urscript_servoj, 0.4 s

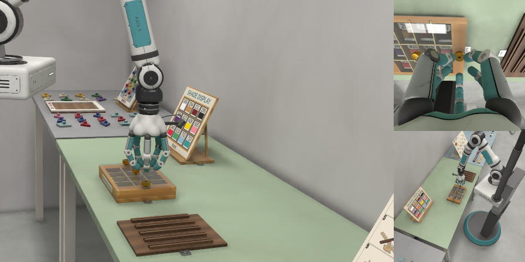R joints -8 39 126 1 15 131, 453 59 964, 0 0 -100, -56 -83 -1, 38, tips 0 -27 146, 26 -8 146, 16 22 146, -16 22 147, -25 -8 146. Torso joints 878. Base. Camera 515 -1425 1394, 5 98 -21, 100 -4 6
servoj([-0.1456, 0.6726, 2.2045, 0.0116, 0.2572, 2.2948])
rq_move(193)
set_thumb([0.000, -0.027, 0.146])
set_index([0.026, -0.008, 0.146])
set_middle([0.016, 0.022, 0.146])
set_ring([-0.016, 0.022, 0.147])
set_little([-0.025, -0.008, 0.146])
set_torso([0.878])
set_base([0.000, 0.000, 0.0000])

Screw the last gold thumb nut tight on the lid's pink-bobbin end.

servoj([-0.1441, 0.5722, 2.2315, 0.0090, 0.3355, 2.2955])
rq_move(194)
set_middle([0.016, 0.023, 0.146])
set_little([-0.025, -0.009, 0.146])
set_base([0.000, 0.000, 0.0001])
